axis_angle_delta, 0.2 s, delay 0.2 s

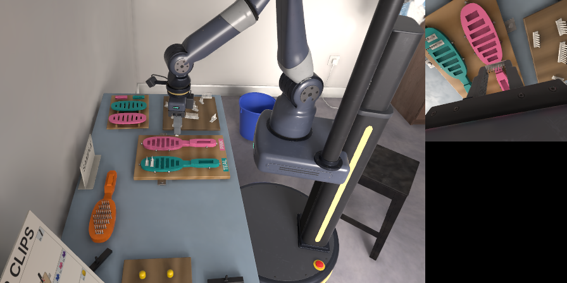R 424 178 81, 0 -1 -100, 13 -99 1, 34. Base. Camera 237 1003 717, 7 -77 -63, -99 -15 8

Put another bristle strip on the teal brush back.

position: 2.9 9.8 -0.6; rotation: 0.08 0.02 1.00 5.7; gripper: 0.1
base: 0.0 0.0 0.0
